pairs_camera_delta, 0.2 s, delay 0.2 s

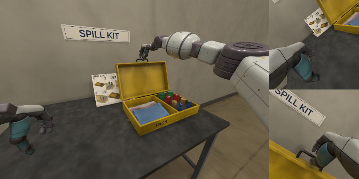R 75 -307 881, -25 57 78, -36 -80 47, 26, tips 22 35 153, 30 81 155, 6 81 154. L -336 172 324, 0 93 38, 23 37 -90, 62, tips 21 -17 153, 30 -99 154, 6 -99 154. Base. Head -25 22. Camera 463, 0 -93 -37

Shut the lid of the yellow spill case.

R: position x=-3 y=+6 z=+9 grip=-1 thumb thumb_x=+0 thumb_y=+0 thumb_z=+0 index index_x=+0 index_y=-1 index_z=+0 middle middle_x=+0 middle_y=+1 middle_z=+0 | L: rotation rx=+0.1 ry=+0.1 rz=+0.0 grip=-1 thumb thumb_x=+0 thumb_y=+0 thumb_z=+0 index index_x=+0 index_y=+1 index_z=+0 middle middle_x=+0 middle_y=+0 middle_z=+0 | base forward=+0 left=+0 turn_left=+0.0
